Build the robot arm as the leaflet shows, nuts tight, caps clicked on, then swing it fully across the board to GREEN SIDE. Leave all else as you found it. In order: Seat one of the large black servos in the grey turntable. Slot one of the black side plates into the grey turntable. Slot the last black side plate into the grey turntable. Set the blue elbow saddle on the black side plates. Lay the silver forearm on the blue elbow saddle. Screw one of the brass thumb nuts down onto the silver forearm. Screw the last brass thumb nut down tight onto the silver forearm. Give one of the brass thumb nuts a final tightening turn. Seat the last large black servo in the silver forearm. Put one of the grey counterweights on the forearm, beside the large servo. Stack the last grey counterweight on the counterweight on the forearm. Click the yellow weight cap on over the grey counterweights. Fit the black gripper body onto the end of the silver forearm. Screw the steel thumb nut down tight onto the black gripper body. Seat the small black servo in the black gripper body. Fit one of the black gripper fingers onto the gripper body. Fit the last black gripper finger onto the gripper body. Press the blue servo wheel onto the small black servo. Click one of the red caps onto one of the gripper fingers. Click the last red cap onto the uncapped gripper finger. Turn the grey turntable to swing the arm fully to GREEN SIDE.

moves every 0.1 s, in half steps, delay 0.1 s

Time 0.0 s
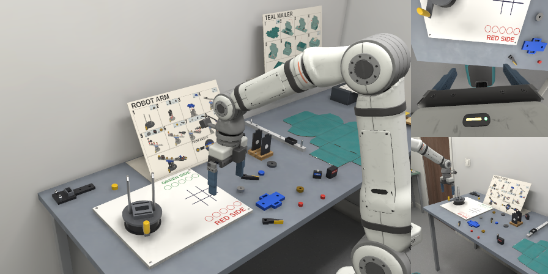C527 R519656489500600501565499576110e579554432

hold
R500496500
R500486500e500486500
R500472500e500472500
R500460500e500460500
R500452500e501456498
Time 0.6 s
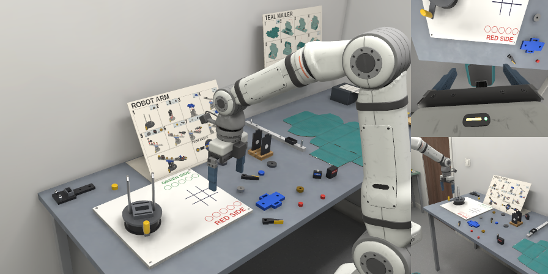C527 R519652489500600501565499576110e579551431

R500448500e504454498
R500450500e502456497
R500456500e501458498
R500458500e500458500
R500458500e500458500
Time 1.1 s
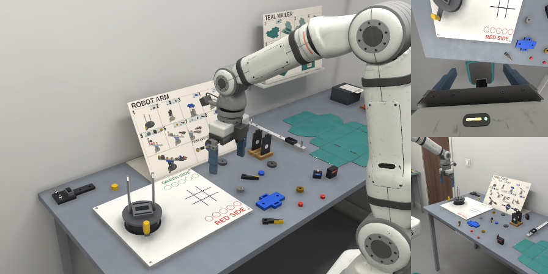C527 R519639489500600501565499576110e580540431

R500458500e500458500
R500460500e500458500
R500460500e500458500
R501460498e500458500
R501460498e500458500
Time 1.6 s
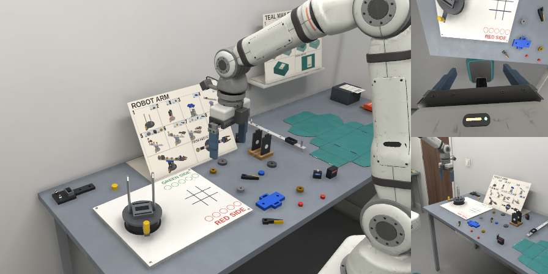C527 R519628489500600501565499576110e579528431

R500460500e500458500
R500466500e498460503
R502476501e495466504
hold
R500498500
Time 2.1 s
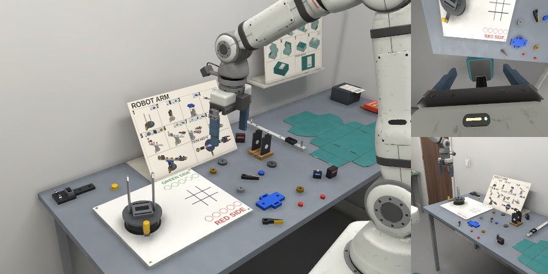C527 R520620489500600501565499576110e579518431

hold
hold
hold
hold
B505500496
B513500490
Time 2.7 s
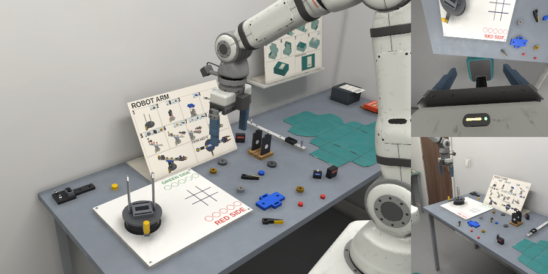C527 R519620489500600501565499576110e579517432

B522500482
B530499473
B536499465
R501500503 B542498459
R501500503 B546497455
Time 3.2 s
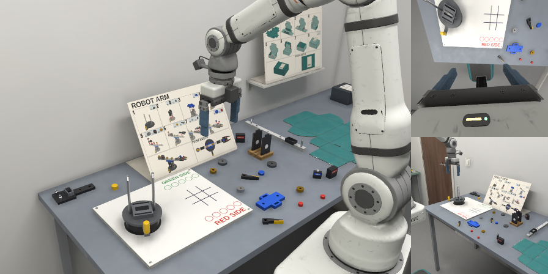C527 R513620503500600501569499573110e571517441

B548497452
B547497451
B546495453
B542495459
B536495467
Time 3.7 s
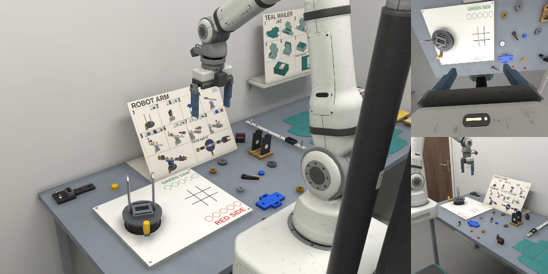C527 R509620532500600501578500562110e558517463

B529494476
B522492492
R500500500 B513491502
hold
R501496494
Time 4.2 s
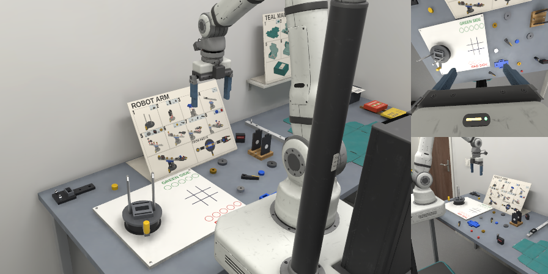C527 R509620547500600501583500556110e551517476

hold
hold
R503478502501496498460 B500500500
R516460505502492497460
R548472513505486496460
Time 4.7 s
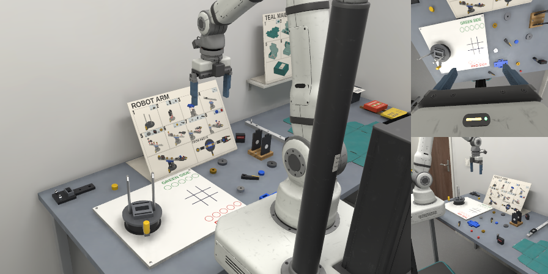C527 R509617547501600501581499558103e552517475

R579504524505478491460
R598536531506470490460
R602556531508466486460
R604564530508462484462
R604566530507460481500
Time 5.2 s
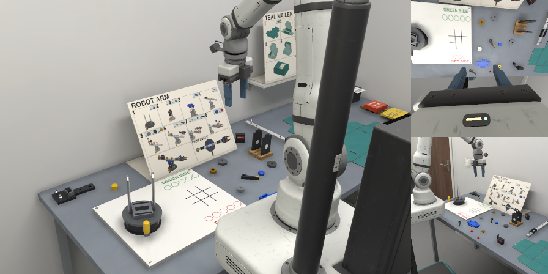C527 R532623553509599508564488576058e556516474

R604566532506458478500
R604564532506456478500
R605564531505454477500
R605564531504452474500
R604564532503452472500
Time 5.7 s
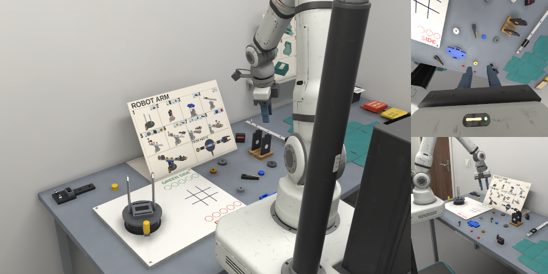C527 R560640561522596518527476593033e558519484

R602564531501454471500
R602564531500454469500
R604562532498456468500
R604562532497458470500
R602562531497460470500
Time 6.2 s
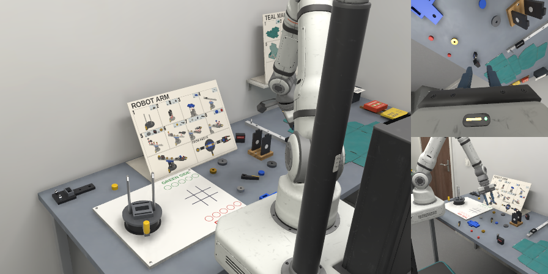C527 R587657570537588529480477595033e564526500

R602562531496462472500
R601562533494466471500
R601564533495470474500
R596566530496472476500
R579572524496478479500
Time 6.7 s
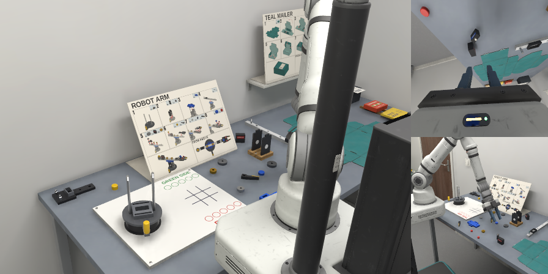C527 R615674578547580538447491584033e577540519

R554574519497484482500
R526564511497490489500
R510546503
R503522499
hold
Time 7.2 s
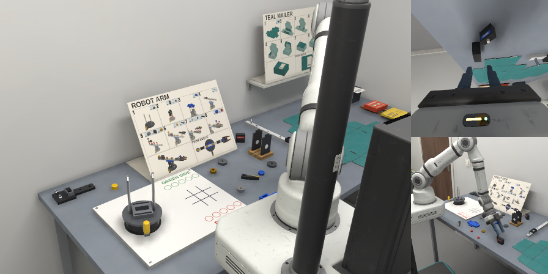C527 R625690581551576541438499579033e587555531

hold
hold
hold
R501514498
R503530495
R503540495
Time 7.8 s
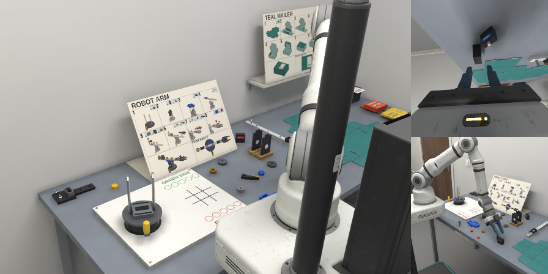C527 R625692580551576541438499579033e587557532

R501540498
R500534500
R500526500
R501514498
hold
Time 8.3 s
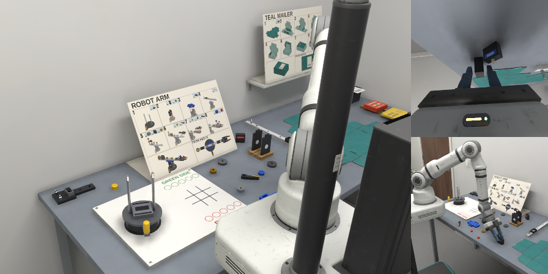C527 R625701580551576541438499579033e589565537

hold
hold
R500500500501500498466
R499500502
hold
hold
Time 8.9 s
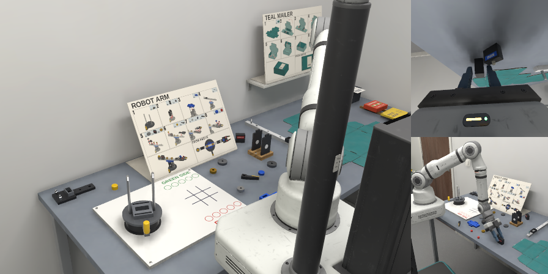C527 R625701580552575541438499579028e589566537

hold
hold
R500498500
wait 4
R500496500
R500486500
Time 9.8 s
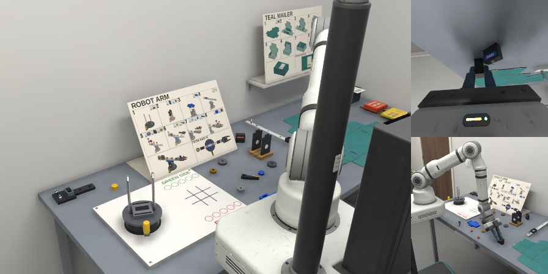C527 R625701580552575541438499579019e589566537

R498472499
R486452492
R466430482499502502500
R440426471499504502500
R413442462500506500500
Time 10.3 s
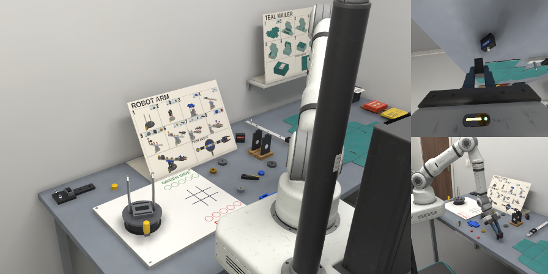C527 R620689578552575541439499579019e585557532

R397460454500506500500
R390468450500506500500
R391470448500506500500
R391470448497508501500
R393470449497508501500
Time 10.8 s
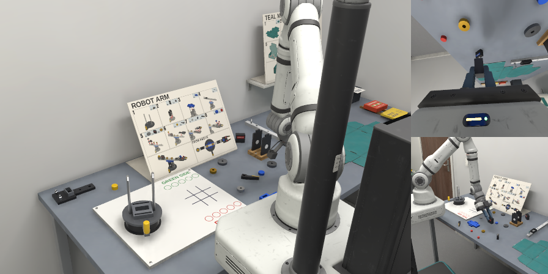C527 R592678565553575538443499582019e564544524

R390470450500508500500
R390470450500508500500
R390470450499508502500
R392470451499508502500
R390470450500510500500
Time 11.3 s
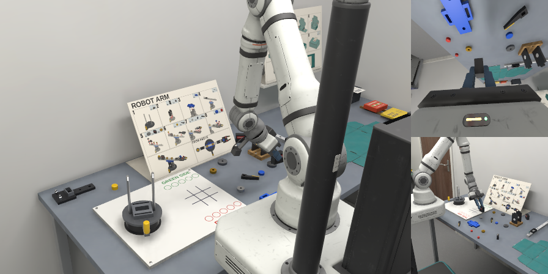C527 R563670552555576534449498586019e542536512

R390470450500510500500
R390470450497510501500
R390470450497510501500
R387470451500508500500
R387470451500508500500
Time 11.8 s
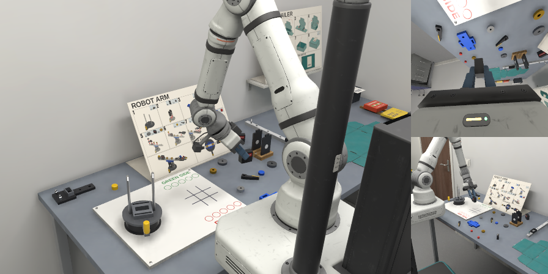C527 R534662539558576529457499590019e526532496

R390470450500510500500
R390470450498510499500
R387472451498508499500
R387472451500508500500
R389470452500508500500
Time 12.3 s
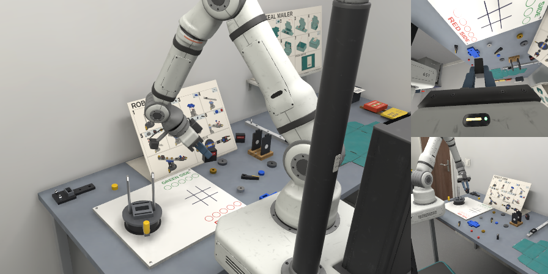C527 R504654526560576525463499593019e515533484

R389470452500508500500
R387470451500508500500
R387472451500508500500
R387476451500506500500
R395502453500506500500
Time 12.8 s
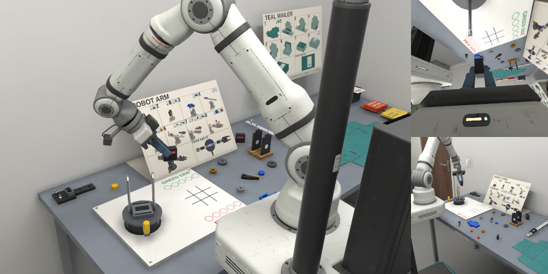C527 R475646513562576521470499595019e504538477

R410542460500506500500
R437582473
R468610488500504500500
R490618497
R499612502
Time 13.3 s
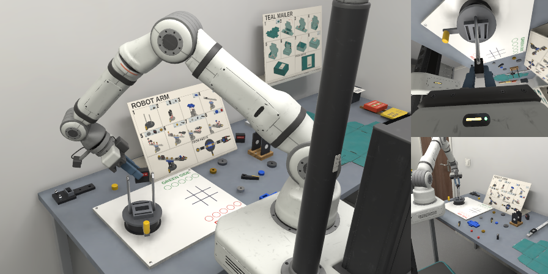C527 R458663505563575518474499597019e488554475

R501592503500500500500
R500564500
R501536498
R500514500
R502504501
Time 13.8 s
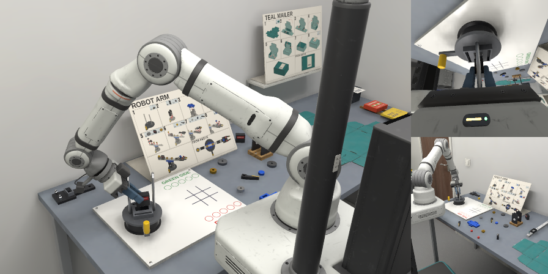C527 R457681505563575518474499597019e480567477

hold
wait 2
R498504499502500504500
R496510500504502505500
R497512498
R498514499
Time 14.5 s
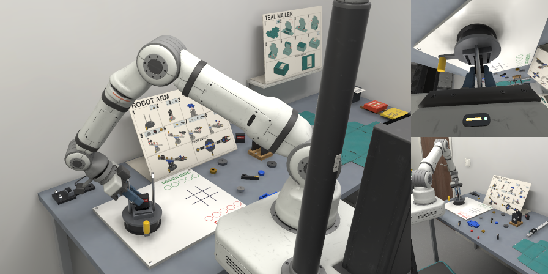C527 R457683505562576519475497597019e479568477

R500516500
R500518500
R501520503
R501514503
hold
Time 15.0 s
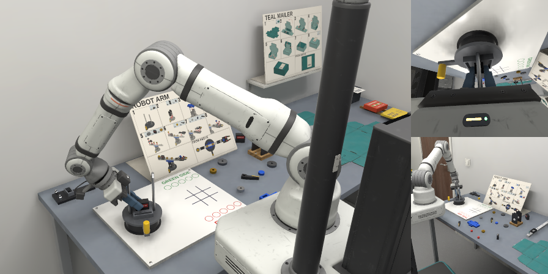C527 R457687505562576518475497597019e478571477

R501500503
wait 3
R501500503502500501510
R501500503502500501508
hold
hold
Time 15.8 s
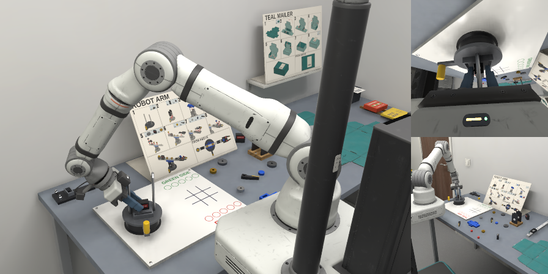C527 R457688505562576519475497597027e478572477

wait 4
R501498498
R501496498
R500486500
R500470500
R500444500
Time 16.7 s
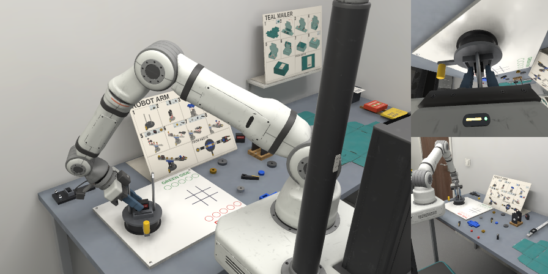C527 R457686505562576519475496597027e478570477

R500416500497498501500
R502396504495496504500
R510386511496496507500
R523392528496496507500
R543408549493496508500
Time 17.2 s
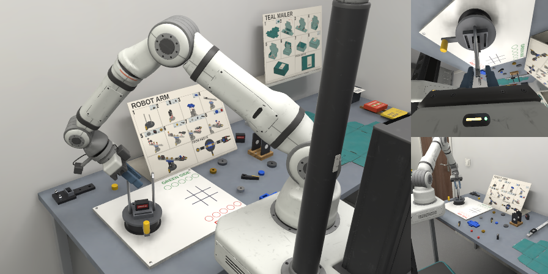C527 R458664506559579518473498596027e488554475

R558438570492494509500
R570468585492494509500
R576492588491494511500
R576506590491492511500
R576512590493492512500
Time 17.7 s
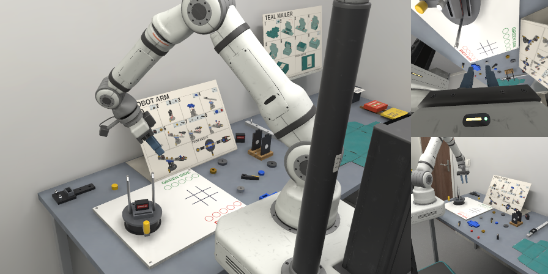C527 R473650524551585515468502595027e506539483

R576514590492492514500
R576514590492490514500
R576514590492490514500
R575516589492490514500
R574514591493490515500
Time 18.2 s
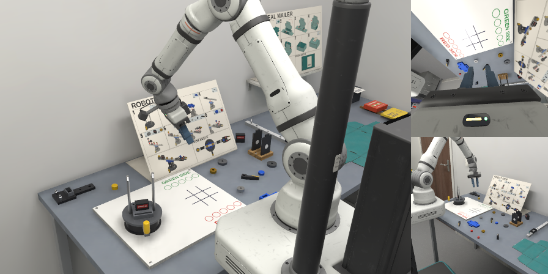C527 R494654548539591512460505591027e520535495

R574514591493490515500
R575514589492490516500
R575514589492490516500
R575512592493490515500
R575512592496490514500
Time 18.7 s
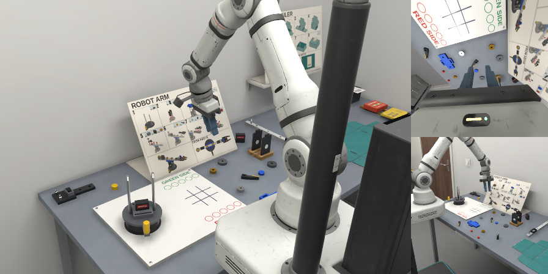C527 R514658572525597507451506587027e533537509

R575514592496490514500
R576514590496490514500
R576514590494490513500
R575512589494492513500
R575512592497492512500
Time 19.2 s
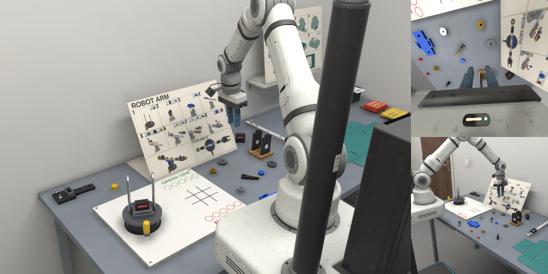C527 R535661597512599504443504582027e546545524

R575512592498492511500
R576514590498492511500
R570524582498494511500
R556542566498496508500
R535552542500498504500
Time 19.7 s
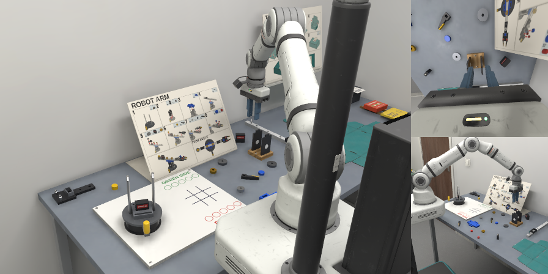C527 R555665620501600501437500578027e560562538

R515548518
R502530504
R500514500
hold
hold
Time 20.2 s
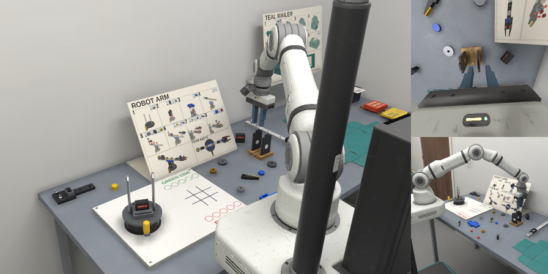C527 R560675626499600500436499577027e563572544

hold
hold
R499516497500498500495
R500532496
R502546497499500497500
R501548498
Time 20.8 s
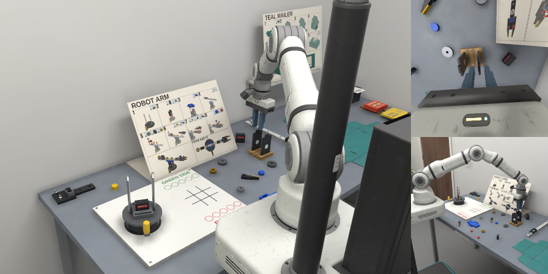C527 R560680625499600500436499576022e562574544

R501542498
R501532498
R500516500
hold
R500500500
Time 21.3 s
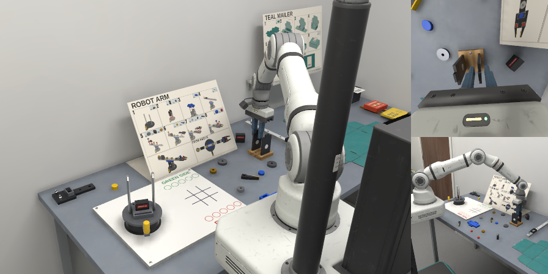C527 R560688625500600500436500577022e562579547

hold
hold
hold
R500498500500500500478
hold
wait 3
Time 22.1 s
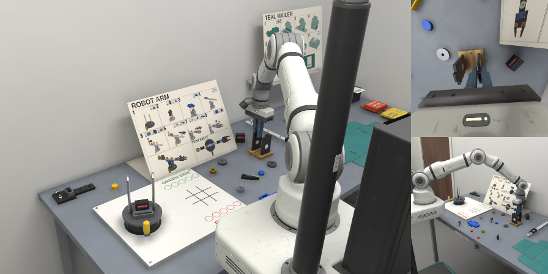C527 R561688625500600500436500577006e562579547

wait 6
R500498500
R500488500
R500472500
R495450492
R487426483500502500500
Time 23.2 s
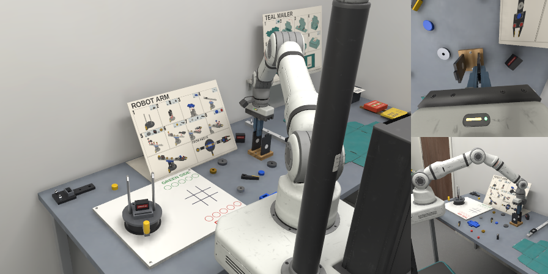C527 R560686625500600500436500577006e562578546

R466424463500504500500
R442446437500506500500
R426470418500508500500
R419482409498508499500
R420488408497508501500
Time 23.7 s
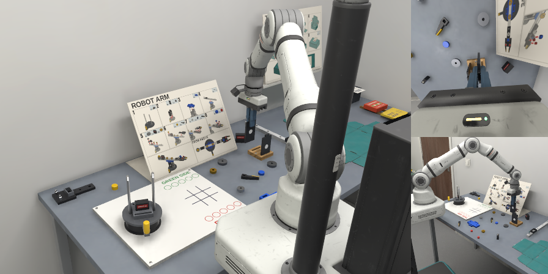C527 R549671613500600501439499579006e556559536

R420490408499510502500
R419490409500510500500
R419488409500510500500
R419490409499510502500
R419490409497512501500
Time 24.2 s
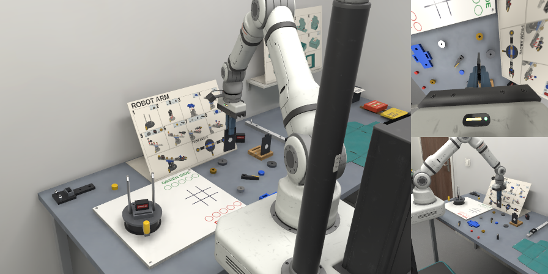C527 R527668589500600501446499584006e545546523

R419490409498512499500
R419490409500512500500
R420490408499512502500
R421490410499510502500
R419490409500510500500
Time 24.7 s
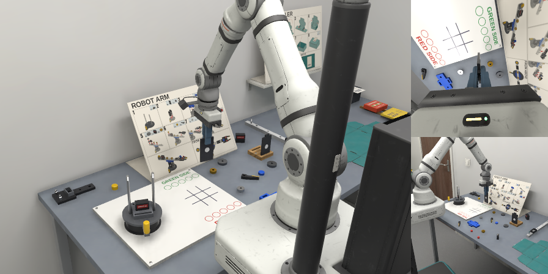C527 R505666565500600501456499590006e534538510

R418490411500512500500
R419490409497512501500
R421488410497510501500
R419490409499508502500
R419490409500508500500
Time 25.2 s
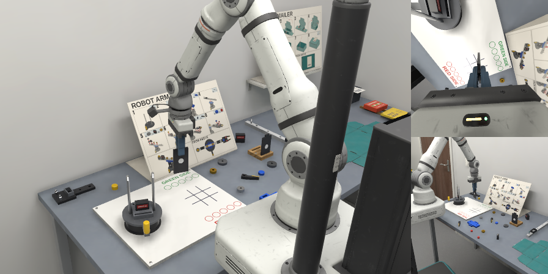C527 R483663541500600501465499594006e524534496

R419490409500508500500
R418490411499508502500
R425502420499508502500
R438522432
R457538455500504500500
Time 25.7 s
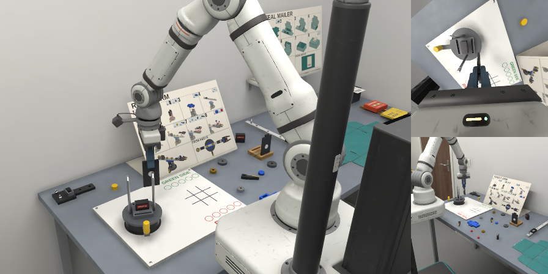C527 R462662517500600501472499596006e514533484

R479540480
R496530495
R502512501499500502500
R502502501
hold
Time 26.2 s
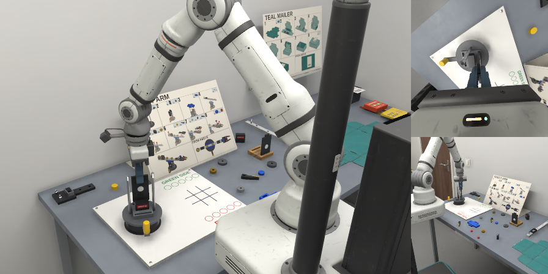C527 R456670511499600501474499597006e507538483

hold
hold
R500504500
R498510499
R497512501
R497512501
